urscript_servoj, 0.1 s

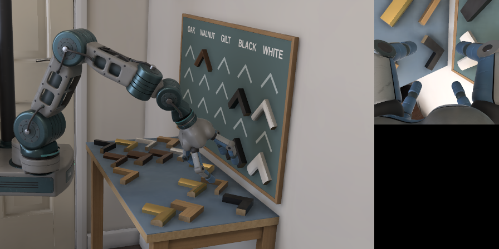R joints 71 -50 18 102 -24 28 26, 624 -223 133, 57 17 -80, 74 -54 41, 99, tips 0 -59 157, 59 0 157, 0 59 157, -58 0 157. Torso joints 461. Base. Camera 406 -1628 641, 9 96 -27, 100 -7 5
servoj([1.2476, -0.8751, 0.3151, 1.7733, -0.4223, 0.4830, 0.4598])
rq_move(97)
set_thumb([0.000, -0.059, 0.157])
set_index([0.059, 0.000, 0.157])
set_middle([0.000, 0.059, 0.157])
set_ring([-0.058, 0.000, 0.157])
set_torso([0.461])
set_base([0.000, 0.000, 0.0000])

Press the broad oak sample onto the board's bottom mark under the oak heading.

servoj([1.1942, -0.8482, 0.3383, 1.7320, -0.3342, 0.6598, 0.4485])
rq_move(98)
set_index([0.059, 0.000, 0.158])
set_base([0.000, 0.000, 0.0003])
